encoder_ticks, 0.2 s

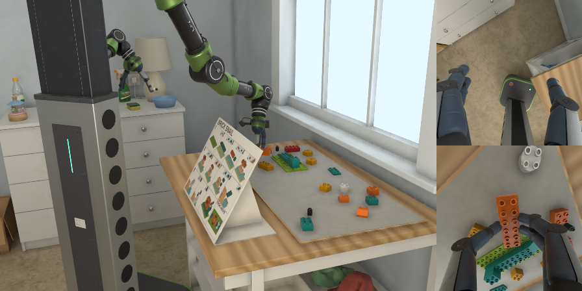R joints 17 23 49 -15 -103 -26, 509 -375 63, 10 2 -99, 98 16 10, 25, tips 0 -20 144, 12 22 146, -12 22 146. L joints 8 -2 122 37 -104 103, 475 221 306, 19 10 -98, 19 -98 -6, 126, tips 0 75 145, 12 -74 147, -12 -74 147. Torso joints 782. Base. Camera -1102 -1009 634, 85 44 -30, 45 -89 -4
2245,2312,2605,1880,878,1750,25,0,-20,144,12,22,146,-12,22,146,2141,2029,3439,2473,865,3219,126,0,75,145,12,-74,147,-12,-74,147,782,0,0,2048

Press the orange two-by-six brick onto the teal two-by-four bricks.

2253,2285,2686,1712,971,1391,10,0,10,128,12,-5,135,-12,-5,135,2141,2029,3440,2473,865,3219,126,0,75,145,12,-74,147,-12,-74,147,782,0,0,2048
